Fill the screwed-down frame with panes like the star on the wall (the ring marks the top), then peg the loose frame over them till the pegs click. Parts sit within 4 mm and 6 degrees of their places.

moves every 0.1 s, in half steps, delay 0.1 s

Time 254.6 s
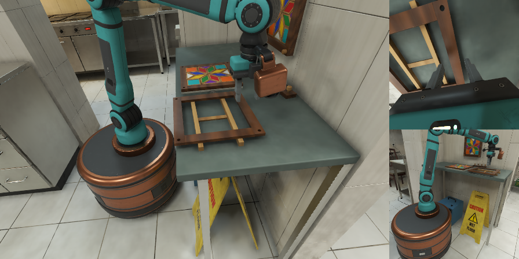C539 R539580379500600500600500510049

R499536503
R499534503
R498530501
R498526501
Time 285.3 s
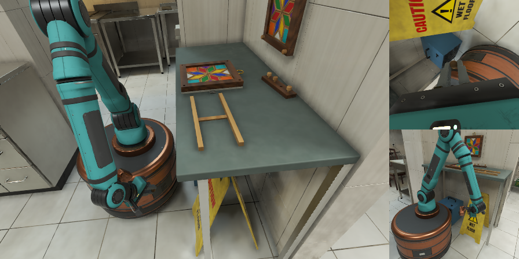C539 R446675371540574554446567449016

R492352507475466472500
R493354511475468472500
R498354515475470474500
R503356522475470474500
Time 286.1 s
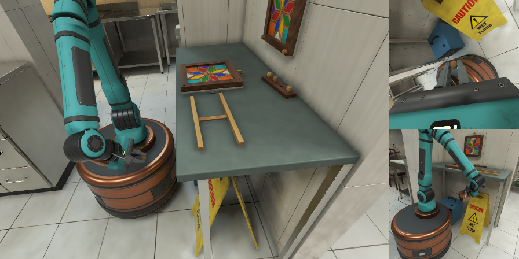C539 R446630376544577547488557419016

R516360543476474476500
R516360543474472477500
R514358546474472477500
R514360546474474477500
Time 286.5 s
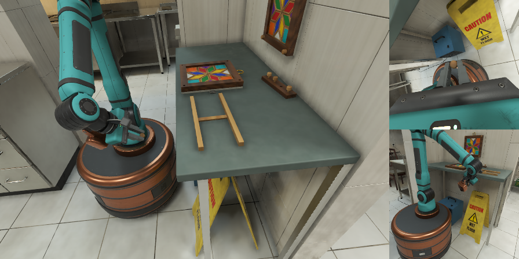C539 R448610382547577543504547412016

R517362547472474477500
R522372552473474479500
R535388560473476481500
R549412571475478481500
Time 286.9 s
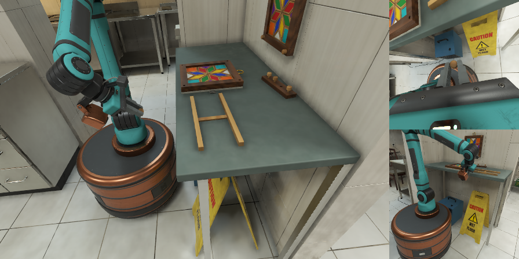C539 R452586390550578538525529408016

R568436584476482482500
R582456594478484482500
R590472600478486484500
R592480599478488484500
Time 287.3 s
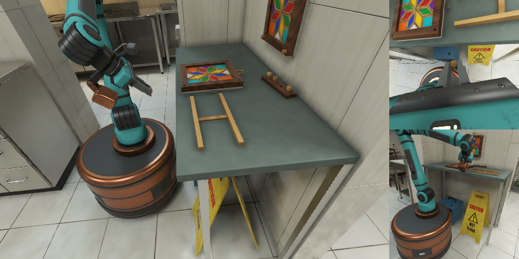C539 R463576404553578533536514408016

R585492591481490487500
R575502579484492490500
R559512561
R543520545494498495500
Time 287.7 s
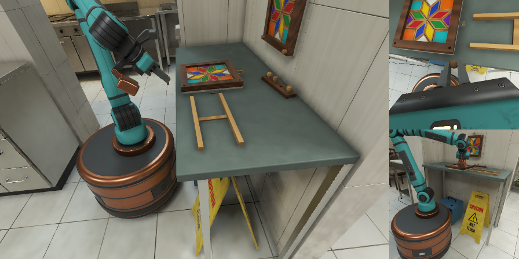C539 R476575418556578528543502410016

R527520527
R515516516499500498500
hold
R503504503
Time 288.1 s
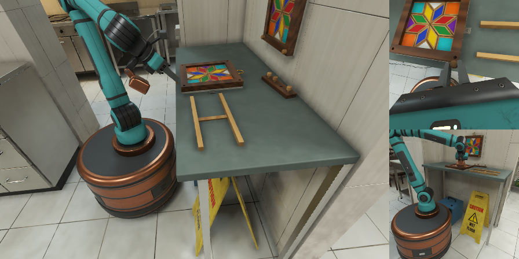C539 R481578423557577527543500410016

hold
hold
hold
hold
hold
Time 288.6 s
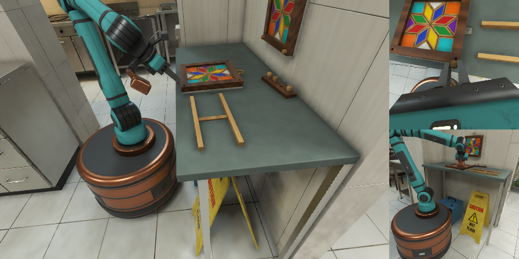C539 R481578423557577527543500410016

R497500499
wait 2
R504500501
R514500504
R523500506
R528502508
R525502507
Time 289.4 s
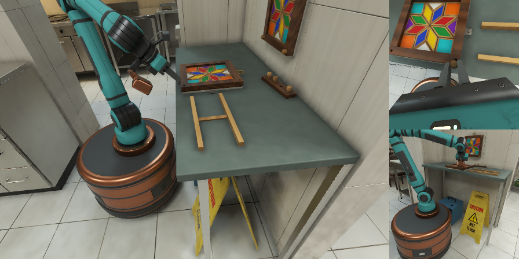C539 R484579424557577527543500410016

R518502505
R509502503
R503502501
R500506500
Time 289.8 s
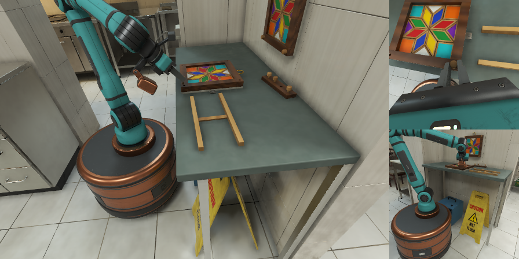C539 R487579424557577527543500410016

R500508500
R500512500
R498512501
R497510503
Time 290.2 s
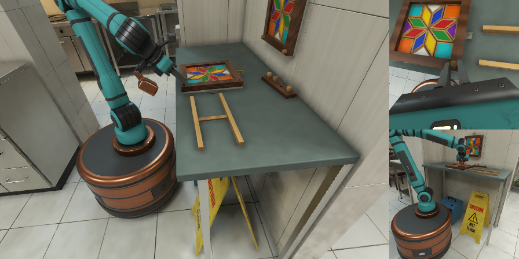C539 R487581424557577527543500410016

R495506504
R495504504
R497504503
R498506501
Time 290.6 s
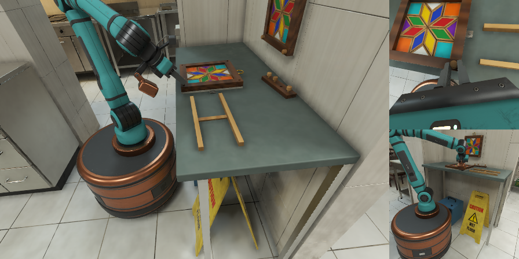C539 R487582425558577527543500410016

R498508501
R497510499
R497512499
hold
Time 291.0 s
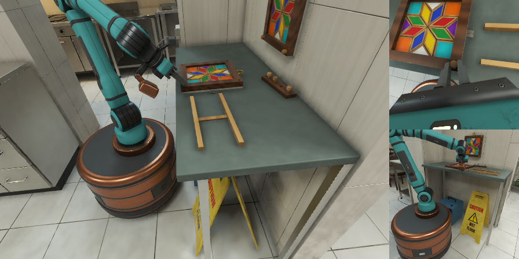C539 R487583425558577527543500410016

hold
hold
hold
R496500499501500502510
R496500499501500502509
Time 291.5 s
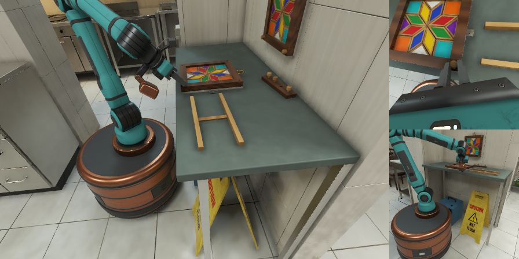C539 R487584425558577527543500410019

hold
hold
R500494500
R500478500
R500460500
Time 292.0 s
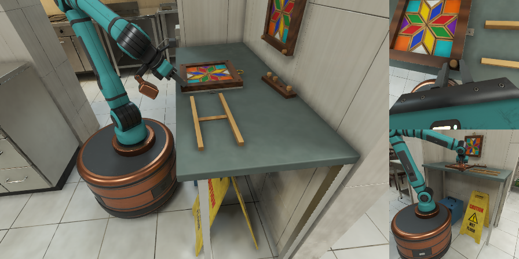C539 R487584425557577527543500410025

R503462501
R508474504
hold
R505496503
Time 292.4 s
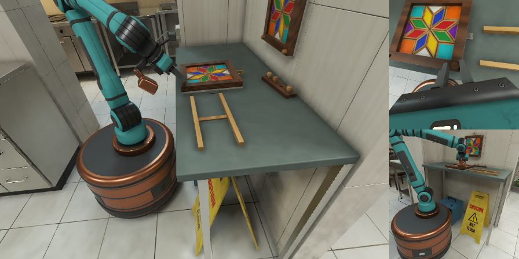C539 R487579425557577527543500410025

hold
R500498500499500498475
hold
R498498501
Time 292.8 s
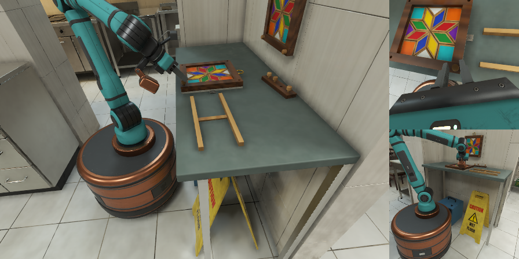C539 R488579426557577527543500410015

hold
hold
R497504499
R497512499
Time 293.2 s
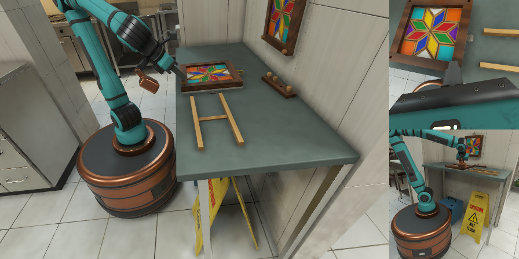C539 R488579426558577527543500410000

R497518499
R498522501
R500524500
R501528502
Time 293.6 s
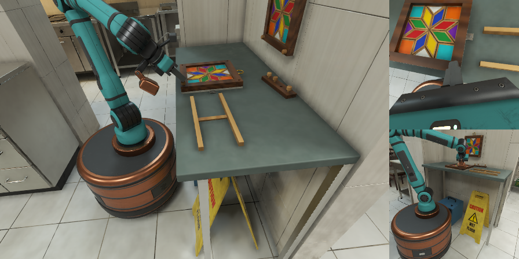C539 R488581426558577527543500410000

R500526500
R500528500
R500530500
hold
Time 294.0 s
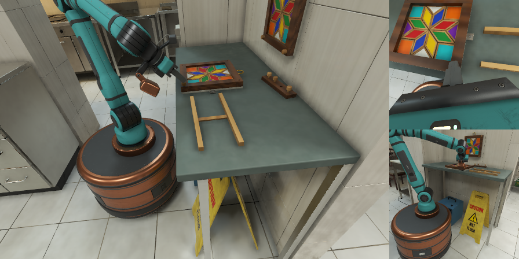C539 R488582426559576527543499410000

hold
R500518500
R498508501
R498500501
R500492500498500507529
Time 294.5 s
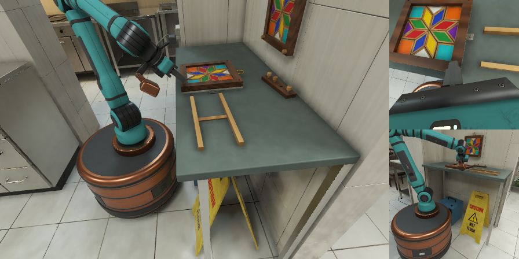C539 R488582426559576528543499410000

R508486498
R522484495
R553484490499504504500
R581490483497506505500
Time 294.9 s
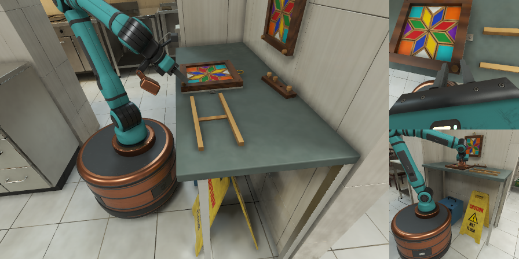C539 R490580425557578527543500410029

R609492479498508507500
R623496477498510507500
R631496476498510507500
R633498475495512506500
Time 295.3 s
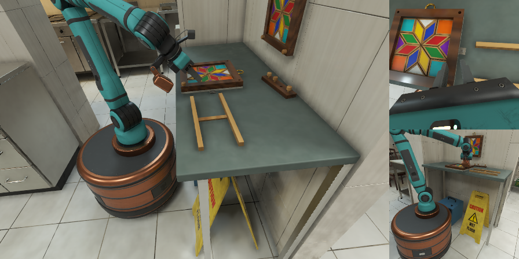C539 R507579422555580523539500408029

R633496475495510506500
R633496475495510506500
R633496475498510507500
R633498475498510507500
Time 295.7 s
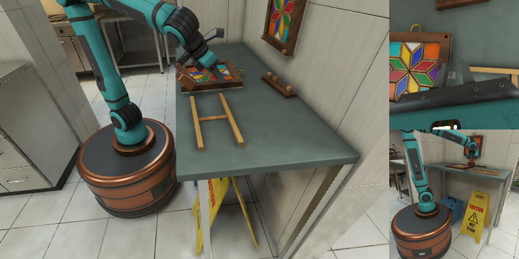C539 R528579418553583518533500406029

R633498475498512507500
R633498477498512507500
R631498478498512507500
R631496478497510505500
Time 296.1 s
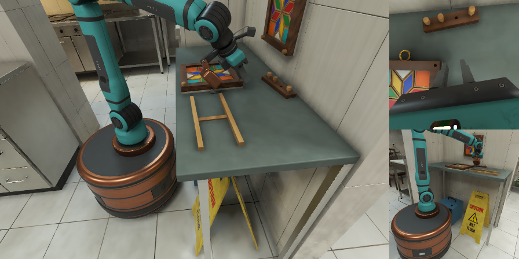C539 R547579414550585515528500404029

R631496476497510505500
R631496476497510505500
R623500478498510507500
R612502482498508507500
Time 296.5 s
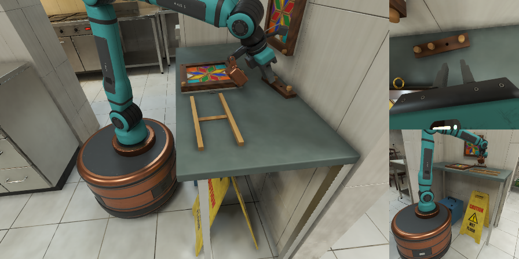C539 R568579410547587511523500403029

R582504487499506504500
R552504492
R524502497
R508500500499502498500
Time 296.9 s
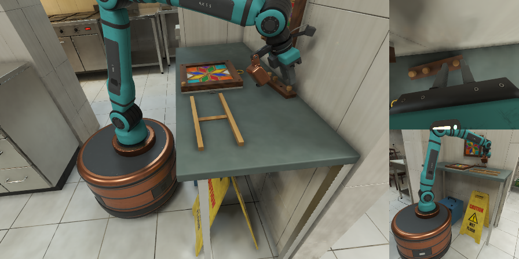C539 R584580407544589509519500402029

hold
R498496501
hold
hold
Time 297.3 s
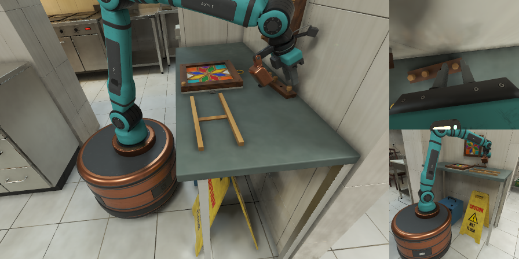C539 R585580407545589508518500402029

hold
hold
hold
R499496503
R497494505
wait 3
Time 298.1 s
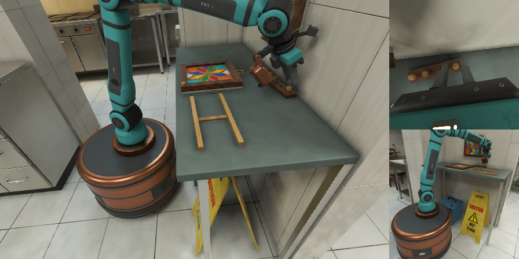C539 R585580408545589508518500402029

hold
R499504503
R499512503
R501520502
R501524502
R499524503
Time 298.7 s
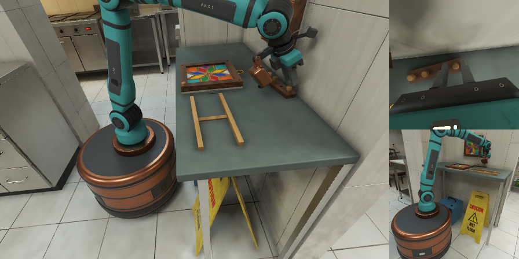C539 R585582408545589508518500402029

R499520503
R498512501
R498506501
hold
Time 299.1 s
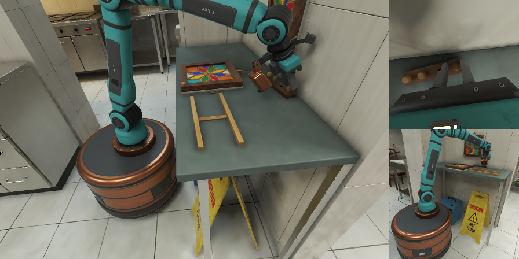C539 R585586408545589508518500402029

hold
R497498503500500500471
hold
hold
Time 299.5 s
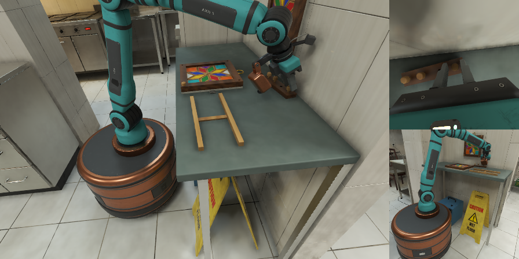C539 R585586408545589508518500402017

hold
R498496501
R498490501
R498480501
R494464500
R486452502
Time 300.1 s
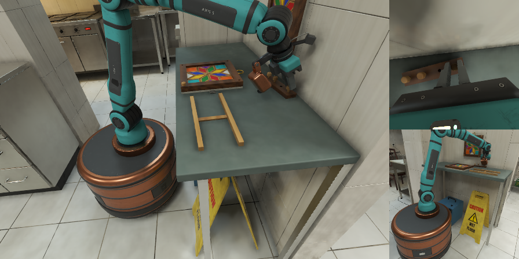C539 R585585408545589509518500402017

R466448504
R443452512
R416466526
R398476542
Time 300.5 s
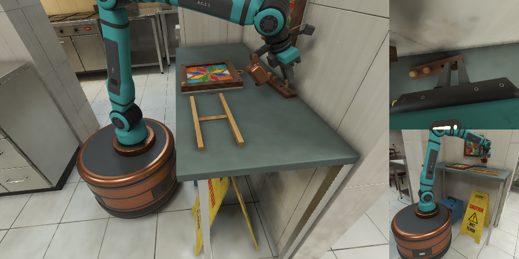C539 R580578408545589509518500402017

R386488557
R382494564
R378498567
R381498568
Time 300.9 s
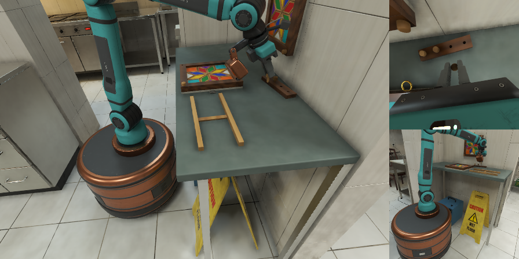C539 R562576417546589508518500402017

R386500565
R399502559
R424504545
R450506528
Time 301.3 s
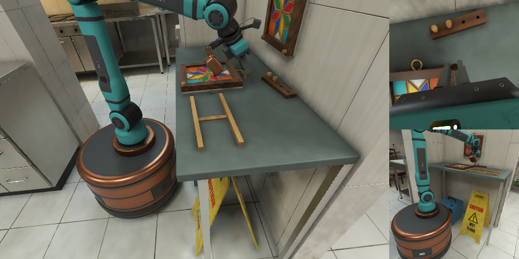C539 R545576427545589508518500402017

R475504514
hold
hold
hold
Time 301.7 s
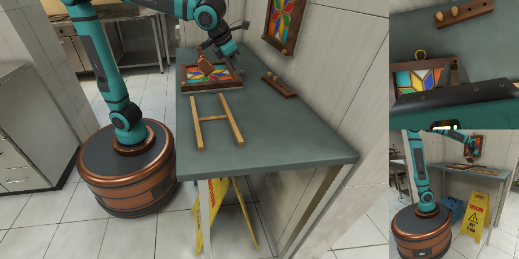C539 R541577429545589508518500402017

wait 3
R507498502
R518500503
R522502504
R518504503
R509504501
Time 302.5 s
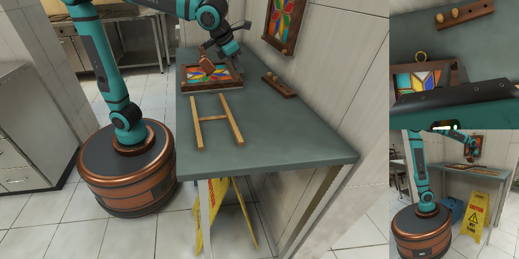C539 R543578430545589508518500402017

R503504501500500500500
R501508502
R499512503
R499518503
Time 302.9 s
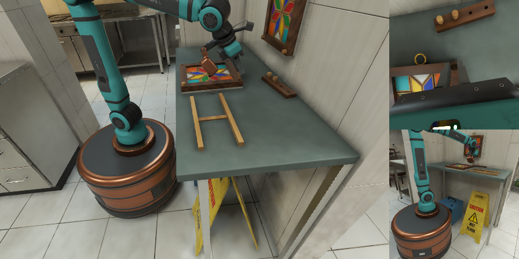C539 R544579430545589509518500402017

R499520503
R499520503
R498520501
R498520501
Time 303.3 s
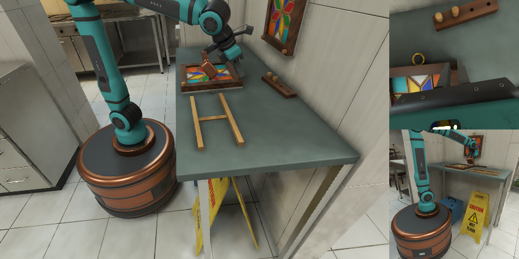C539 R544582430545589509518500402017

R498520501
R498518501
hold
R498510501
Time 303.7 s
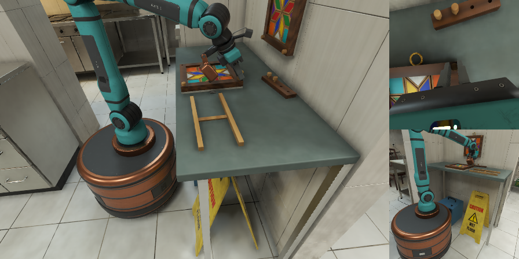C539 R544584430545589509518500402017

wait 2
R498504501
R498500501501500502510
R498500501501500502508
hold
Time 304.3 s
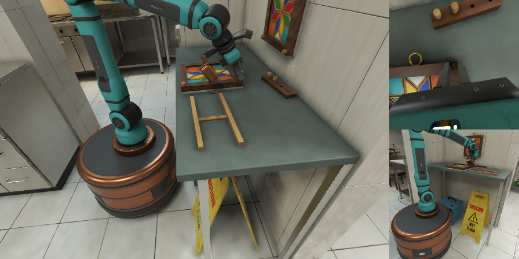C539 R544585430545589509518500402026

hold
R498494501
R498488501
R503478501
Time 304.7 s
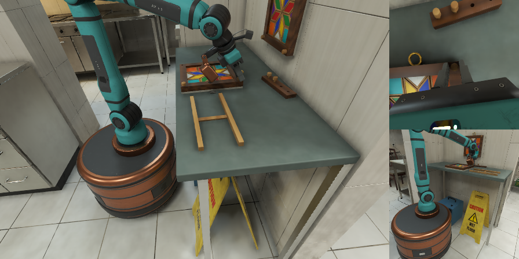C539 R544584430545589509518500402025

R517468501498502501500
R540464500498506501503
R571472501500510500500
R599482501500514500500
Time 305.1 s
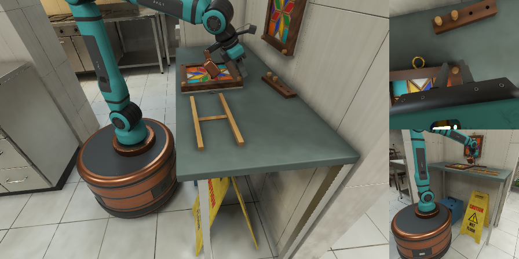C539 R549580430544589507516500401028

R618490501499516498500
R624496501499518498500
R620498502499518498500
R607502500500516500500
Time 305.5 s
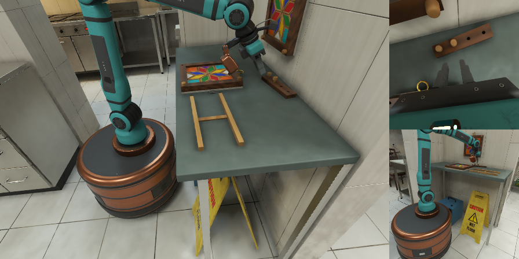C539 R569579430545589503507500400028

R578504501500512500500
R551504501
hold
hold
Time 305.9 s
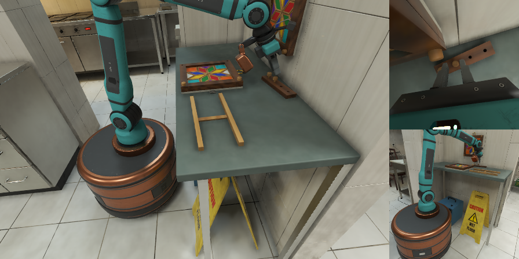C539 R579580430545590501501500400028

R501498502
hold
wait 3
R500504500
R499512498
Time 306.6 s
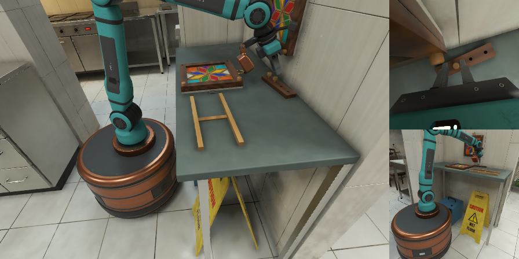C539 R580580430545589501501500400028

R501520497
R499522498
R500520500
R498518501
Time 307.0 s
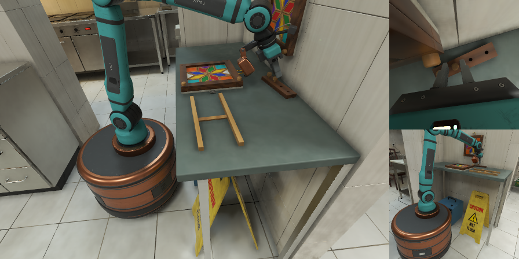C539 R580584429545589501501500400028

R498512501
R498508501
hold
hold
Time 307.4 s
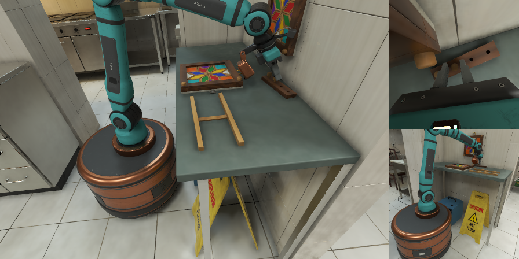C539 R580586429545589501501500400028

R499498503500500500472
hold
hold
hold
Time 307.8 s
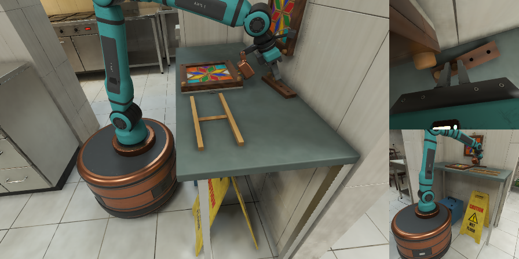C539 R580586429545589501501500400016

R498496501
R498490501
R496480501
R492464500
R484452503
R467448508
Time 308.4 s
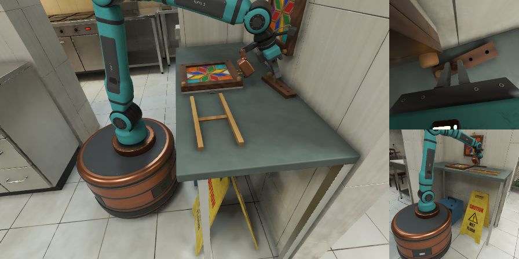C539 R579582429545589501501500400016

R448452522499496498500
R433466546499492498500
R425480574500486500500
R421490596500484500500
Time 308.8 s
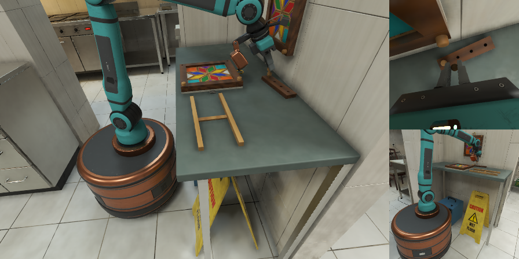C539 R571576435545589502505500400016

R421494608500480500500
R421496615500480500500
R419498617500478500500
R419498617501478502500
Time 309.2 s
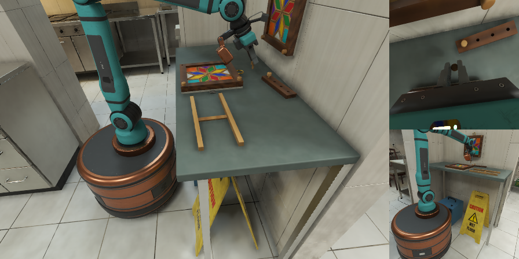C539 R560576450545589506514499401016

R419498617501478502500
R421498615503480501500
R422498614502480499500
R426500607502480499500
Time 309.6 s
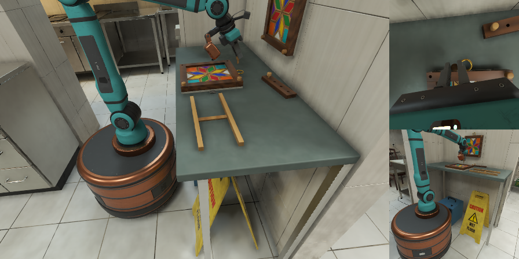C539 R546576471544589511526500403016

R434502598500482500500
R449506572500486500500
R467506548
R482504524
